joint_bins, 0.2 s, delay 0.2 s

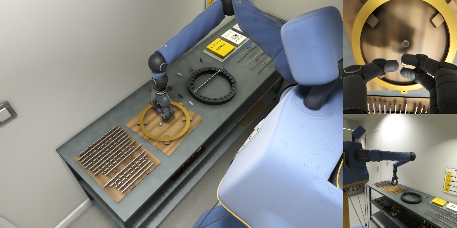R joints 93 30 -114 110 -68 -5 -9, 673 -103 75, 0 0 -100, -100 4 0, 3, tips 0 -14 159, 15 12 160, -15 12 160. Torso joints 777. Camera 45 555 1233, 40 -47 -79, -76 -65 0

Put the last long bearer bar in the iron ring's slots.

126 112 132 119 126 130 136 5 128 128 128 128 128 128 128 128 128 128
